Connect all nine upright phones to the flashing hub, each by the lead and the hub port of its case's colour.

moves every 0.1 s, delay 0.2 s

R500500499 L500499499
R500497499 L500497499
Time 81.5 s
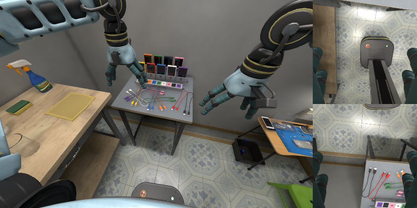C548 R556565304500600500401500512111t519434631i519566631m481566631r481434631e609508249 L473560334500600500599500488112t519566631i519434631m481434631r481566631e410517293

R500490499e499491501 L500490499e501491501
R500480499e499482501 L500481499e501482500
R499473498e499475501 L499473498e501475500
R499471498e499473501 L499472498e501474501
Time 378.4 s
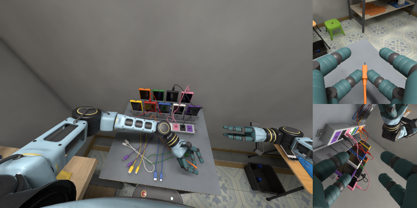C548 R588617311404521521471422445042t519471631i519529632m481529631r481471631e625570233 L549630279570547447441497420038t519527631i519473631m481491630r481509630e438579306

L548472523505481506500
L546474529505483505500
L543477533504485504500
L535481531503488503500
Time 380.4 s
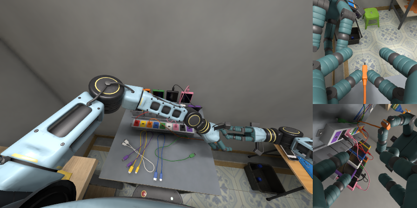C548 R588617311404521521471422445041t519471631i519528631m481529631r481471631e625570233 L576616297577559476471500404036t519527631i519475631m481491630r481509630e462554309

Ri500504500
L498496499
Ri500504501 L496485499500499502500
L493471500501498504500e501462498
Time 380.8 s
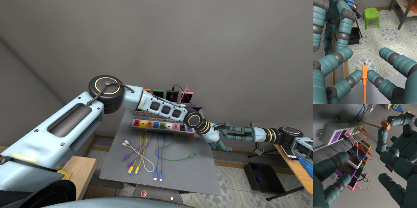C548 R588617311404521521471422445042t519471631i519529630m481529631r481471631e625570233 L576616297577559476471500404036t519527631i519475630m481491630r481509630e462554309

Ri500500501 L487455501502497508500
Ri500498500 L481444504503496510500
L476439507503496512500
L472438509503496512500
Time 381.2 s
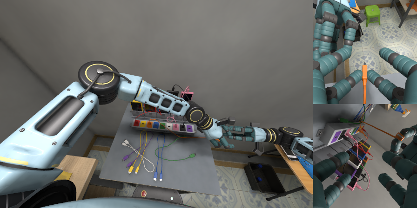C548 R588617311404521521471422445044t519471631i519531631m481529631r481471631e625570232 L572604298574564480474500403037t519527631i519474631m481491630r481509630e461537307

L469439511502497511500
Ri500499500 L468442512502497509500e474463488
L472451511502498506500e476473490
L477463508501499504500e481483493
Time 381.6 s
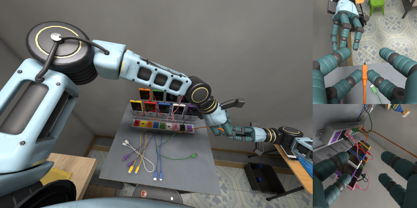C548 R588617311404521521471422445043t519471631i519530631m481529631r481471631e625570233 L563584302566574485479500402037t519527631i519474631m481491630r481509630e453520303

L486478505e489492496
Le496498499
hold
hold
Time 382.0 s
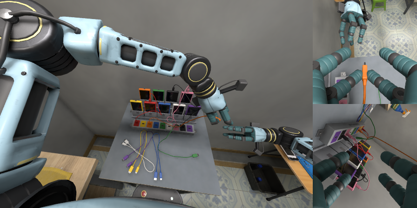C548 R588617311404521521471422445042t519471631i519529631m481529631r481471631e625570233 L558575304564576487480500402037t519527631i519474631m481491630r481509630e448515301

hold
hold
hold
hold
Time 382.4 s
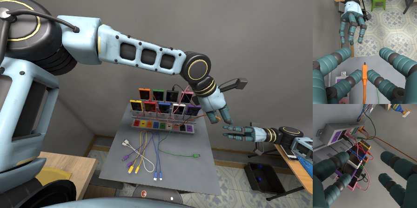C548 R588617311404521521471422445042t519471631i519529631m481529631r481471631e625570233 L557574304563576487480500402037t519527631i519474631m481491630r481509630e448515301

hold
hold
hold
hold
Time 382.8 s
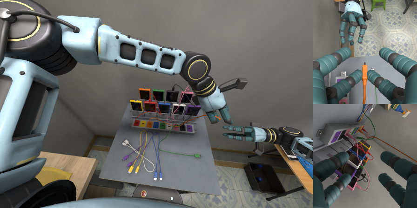C548 R588617311404521521471422445042t519471631i519529631m481529631r481471631e625570233 L557574304563576487480500402037t519527631i519474631m481491630r481509630e448515301

hold
hold
hold
hold
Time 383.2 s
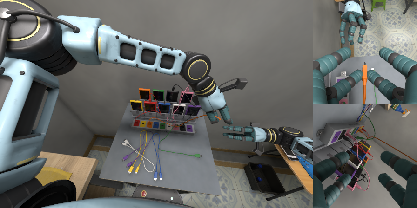C548 R588617311404521521471422445042t519471631i519529631m481529631r481471631e625570233 L557574304563576487480500402037t519527631i519474631m481491630r481509630e448515301

hold
Re498507498
Re496514496
Re494520494
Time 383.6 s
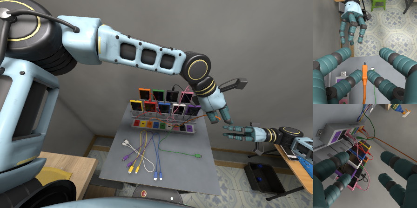C548 R588617311404521521471422445042t519471631i519529631m481529631r481471631e625571232 L557574304563576487480500402037t519527631i519474631m481491630r481509630e448515301

Re491525492
Re489529492
R499499499e486533493
Re483536494
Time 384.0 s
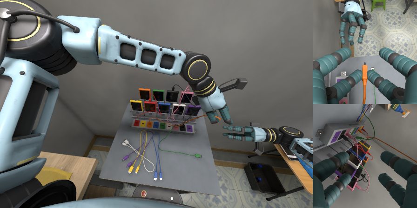C548 R588617311404521521471422445042t519471631i519529631m481529631r481471631e623578230 L557575304563576487480500402037t519527631i519474631m481491630r481509630e448516301

Re479538496
Re476539500
Rt500503500i500497500m500497500r500502500e473538503
R497498494496503501500t500505500i500495500m500495500r500510500e478529495
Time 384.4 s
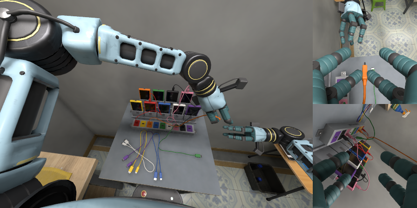C548 R588617311404521521471422445042t519471631i519529631m481529631r481471631e617590228 L557574304563576487480500402037t519527631i519474631m481491630r481509630e448515301

R493496488491507502500t500505500i500495500m500494500e484519482
R488495483483514504500t500505500i500495500m500494500r500505500e489509465
R482494482475520506500t500505500i500495500m500494500r500504500
R476495483470524510500t500505500i500495500 L498499498
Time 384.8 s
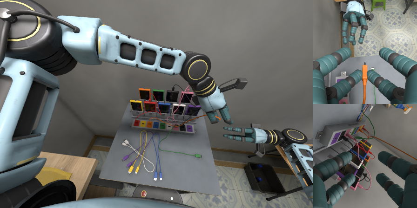C548 R587616308406521526468417455032t519476631i519525631m481523631r481479631e610597222 L557574304563576486479500402037t519527631i519474631m481491630r481509630e448515301

R471495485469526512500t500507498i500489497m500489497r500512497
R467497488469527515500t500502500i500498500m500499500r500501500
R464498490470528516500i500499500
R461499492471528519500e482490457
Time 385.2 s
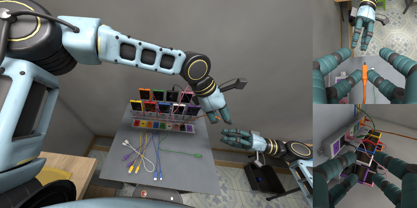C548 R578615304414523545472404496018t519483630i519517630m481516630r481485630e606597205 L557574304563576486479500402037t519527631i519474631m481491630r481509630e448516302

R459499493472528520500
R458500495474528522500
R457501496475528524500i500501500
R456502498477528525500e500481481
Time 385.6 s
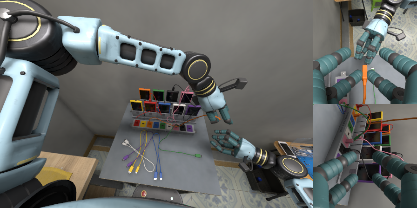C548 R566616302427524564498406533021t519481631i519518631m481519631r481482631e600593191 L557574305563576486479500402037t519527631i519474631m481491630r481509630e448516302

R456503499478527527500e514477494
R455503500480527528500e538470516
R455501500483527531500e555469546
R458503499485527531500e541490549
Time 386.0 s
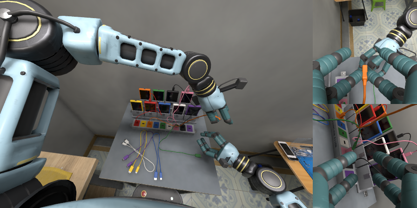C548 R552617303443524579538423551021t519481631i519519631m481519631r481481631e604586188 L558574305563576487480500402037t519527631i519474631m481491630r481509630e449516302

R462507498485527531500e506521530
R464511498485527531500e467548501
R462509499487526532500e441556484
R462508500490525533500e423552475
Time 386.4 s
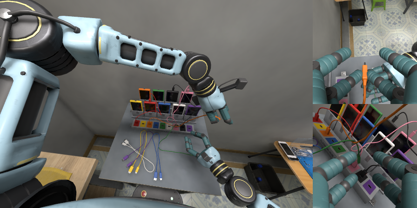C548 R539618303463520591578453542022t519481631i519519631m481519631r481481631e609589198 L557575304563576487480500402037t519527631i519474631m481491630r481509630e448516301

R464507502493525534500e413541473
R467507504496525535500e411529476
R471507505498525536500e418519484
R475507506500525536500e430514494
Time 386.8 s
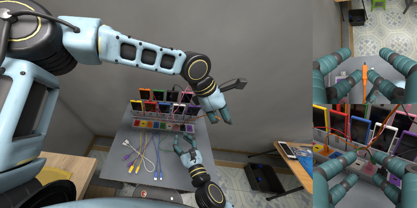C548 R528621305485519597598491517022t519481631i519519631m481519631r481481631e582604190 L558575305563576487479500402037t519527631i519474631m481491630r481509630e449516302

R479507507502524536500
R485506510504520531500
R491505514504515523500
R496503513503509513500
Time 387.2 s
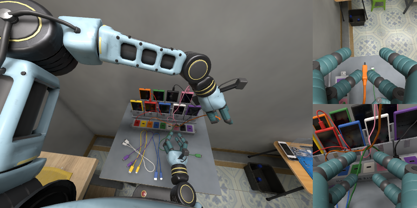C548 R521623307506515599594532490022t519481631i519519631m481519631r481481631e561609190 L558574305563576487480500402037t519527631i519474631m481491630r481509630e449516302

R498502508501504506500
hold
hold
hold
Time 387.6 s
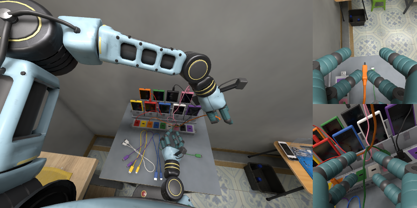C548 R520624311512514598589543483022t519481631i519519631m481519631r481481631e557611193 L558574305563576487480500402037t519527631i519474631m481491630r481509630e449516301

hold
hold
R500500503
R501500506
R501500510
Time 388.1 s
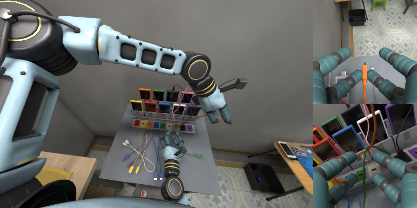C548 R520624311512514598589543484022t519481631i519519631m481519631r481481631e557611194 L558574305563576487480500402037t519527631i519474631m481491630r481509630e449516302

R501500511
R501500510
R501500508
hold
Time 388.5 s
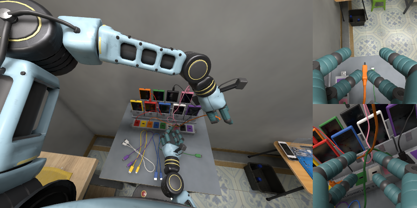C548 R521624315512514598589543484022t519481631i519519631m481519631r481481631e555612196 L558574305563576487480500402037t519527631i519474631m481491630r481509630e449516302

hold
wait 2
Rm500484497r500516497
hold
Rm500486497
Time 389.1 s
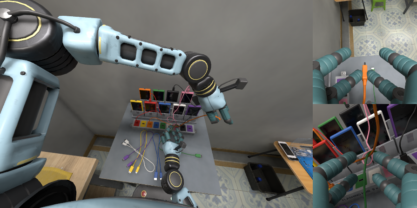C548 R521624316511514598589543484022t519481631i519519631m481519631r481482631e555613197 L558574305563576487480500402037t519527631i519474631m481491630r481509630e449516302

hold
hold
hold
hold
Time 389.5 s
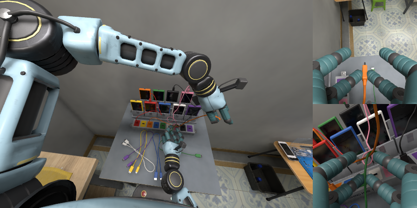C548 R521624316511514598589543484022t519481631i519519631m481508630r481493630e555613197 L558574305563576487480500402037t519527631i519474631m481491630r481509630e449516302

hold
hold
Rm500491495r500509495
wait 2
Rm500491495
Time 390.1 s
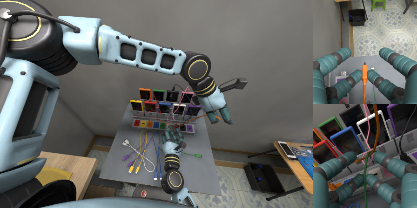C548 R521624316511514598589543484022t519481631i519519631m481507629r481494629e555613197 L558574305563576487480500402037t519527631i519474631m481491630r481509630e449516302

hold
hold
hold
hold
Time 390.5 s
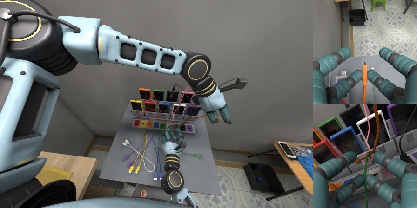C548 R521624316511514598589543484022t519481631i519519631m481507629r481494629e555613197 L558574305563576487480500402037t519527631i519474631m481491630r481509630e449516302

hold
Re510504507
Re528510519
R499499500e543514533
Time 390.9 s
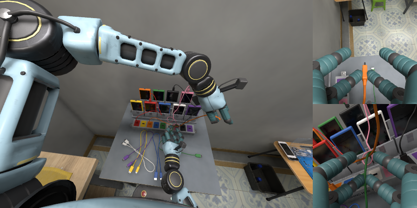C548 R521624316512514598589543484022t519481631i519519631m481507629r481494629e555613197 L558574305563576487480500402037t519527631i519474631m481491630r481509630e449516302

Re549513543
Re549509548
Re546505551
Re542501554
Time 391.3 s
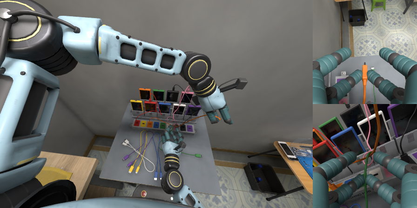C548 R521624316511514598589543484022t519481631i519519631m481507629r481494629e570617210 L558574305563576487480500402037t519527631i519474631m481491630r481509630e449516302

R500500499e537497556
R501499499499500500500e531493554
R501492499497499499500e521493539
R500483497495499498500e510496521
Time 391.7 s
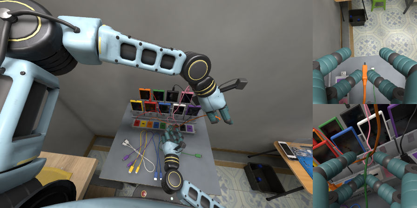C548 R521624316511514598589543484022t519481631i519519631m481507629r481494629e583617228 L558574304563576487480500402037t519527631i519474631m481491630r481509630e449516301

R499472494490498496500e501499508
R497464489485498494500e493502505
R497464486480496493500
R496470484478495492500e486504514
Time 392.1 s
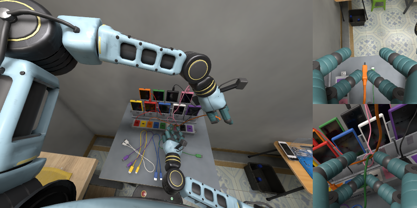C548 R521618315511521597590539482022t519481631i519519631m481507629r481494629e585616233 L558574304563576487480500402037t519527631i519474631m481491630r481509630e449515301

R497479483478494491500e489501525
R496486482478493491500e487500528
R496492482477492492500e484501522
R496497482477492492500e477505510
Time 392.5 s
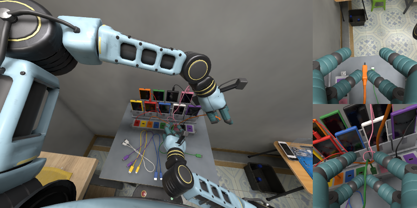C548 R520609310508543590594525479022t519481631i519519631m481507629r481494629e581616239 L558574304563576487480500402037t519527631i519474631m481491630r481509630e449516301

R496502483477492493500e473507500
R496507483477492493500e472507496
R497512483478491494500e475506493
R497517483478490494500e476506487
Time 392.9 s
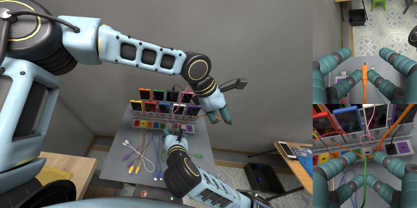C548 R519609304505565576598512483022t519481631i519519631m481507629r481494629e573618241 L558574304563576487480500402037t519527631i519474631m481491630r481509630e449515301

R497524484479490495500e479506480
R497530484481490496500e482505474
R498529487486493497500e492503476
R499524490e504501485
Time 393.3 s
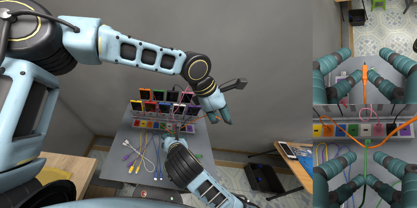C548 R518616298502582558600502493022t519481631i519519631m481507629r481494629e566620235 L558574304563576487480500402037t519527631i519474631m481491630r481509630e449516301

R500515495e508499494
hold
hold
hold
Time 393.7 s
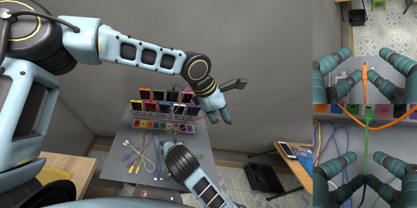C548 R518624295501587550600500498022t519481631i519519631m481507629r481494629e567620231 L558574304563576487480500402037t519527631i519474631m481491630r481509630e449516301

hold
hold
hold
R500502498 L496498506500500501500
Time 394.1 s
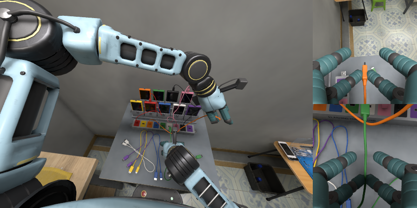C548 R518624295501587550600500498022t519481631i519519631m481507629r481494629e567620231 L558574304563576487480500402037t519527631i519474631m481491630r481509630e449516301

R499505498 L492496514501499502500
R499510497 L487495524501499504500
R499514496 L483494529501498506500
R500516495e506499485 L480494533501498507500
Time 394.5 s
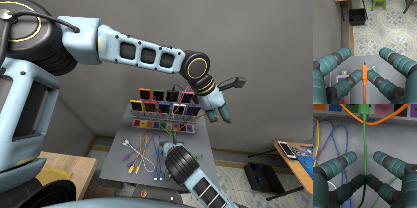C548 R518625295501587550600500498022t519481631i519519631m481507629r481494629e568620230 L556574307563577487480500402037t519527631i519474631m481491630r481509630e447516302

R500517494e505499482 L478494534501497507500
R500518494e501499479 L477495534502497507500
R500518494e498499476 L477496532502497506500
R500516495e496499477 L480496527501498505500
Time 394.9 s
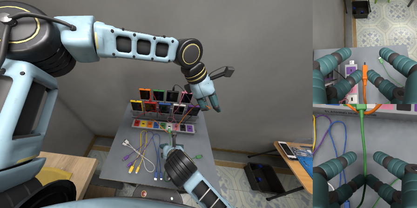C548 R518631294501587550600500498022t519481631i519519631m481507629r481494629e570620225 L550572319557581489482499402037t519527631i519474631m481491630r481509630e445517303

R500512495e496498481 L484497521
R500508496 L490498512
hold
R500501499
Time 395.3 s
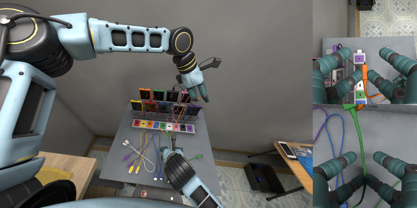C548 R518636293501587550600500498022t519481631i519519631m481507629r481494628e569619218 L543571328553584491485499401037t519527631i519474631m481491630r481509630e444518303

L500499499
hold
hold
hold
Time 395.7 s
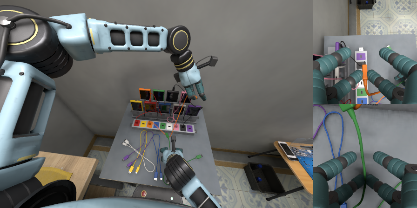C548 R518636292501587550600500498022t519481631i519519631m481507629r481494628e569619218 L543571329553584491485499401037t519527631i519474631m481491630r481509630e443518303

hold
L500499498
hold
hold
